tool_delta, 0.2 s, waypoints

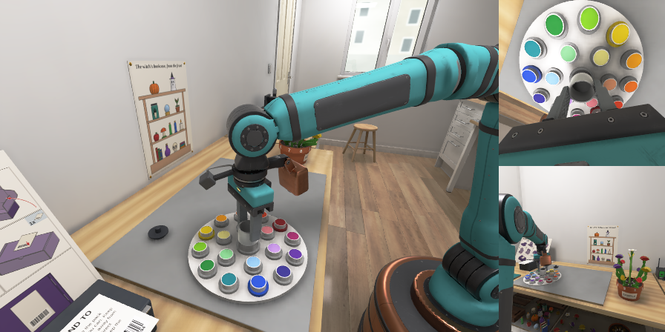R 5 342 409, 0 100 0, -50 0 86, 44. Camera 417, 1 42 91, 100 -2 0

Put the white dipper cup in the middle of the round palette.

R500500510500500500495
